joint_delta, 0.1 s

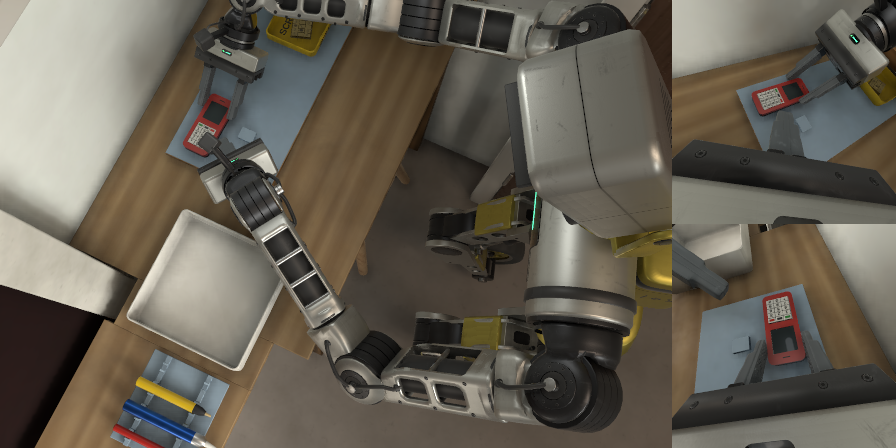R joints 50 23 -25 49 -102 78 -74, 610 -184 35, 22 70 -68, 95 -30 0, 48. L joints 48 4 -47 77 -138 59 -6, 572 -94 83, 46 -59 -66, -79 -61 0, 0. Torso joints 406. Base. Camera 319 264 1168, 4 -23 -97, -99 -16 -1

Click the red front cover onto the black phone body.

R500499499498499499499516 L500500500500500500500501
